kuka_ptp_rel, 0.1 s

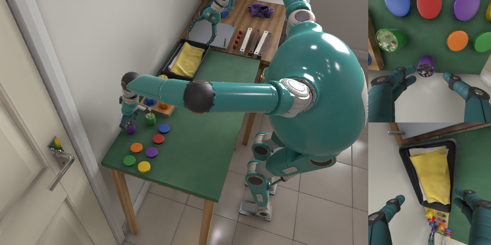R joints 110 98 -85 118 97 -49 -131, 533 -271 137, 40 32 -86, -92 14 -38, 100, tips 0 -59 146, 12 58 147, -12 57 147. L joints 129 68 -119 76 -67 57 116, 646 326 76, 19 0 -98, 1 100 0, 53, tips 0 36 145, 12 -35 146, -12 -35 146. Torso joints 388. Base. Camera 181 1010 1009, 21 -62 -76, -94 -33 1

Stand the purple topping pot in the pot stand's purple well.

R: GRIP(99.7)
L: PTP_REL {A1 -0.24, A2 -0.35, A3 0.04, A4 -0.16, A5 -0.02, A6 -0.20, A7 0.17}
L: GRIP(53.9)
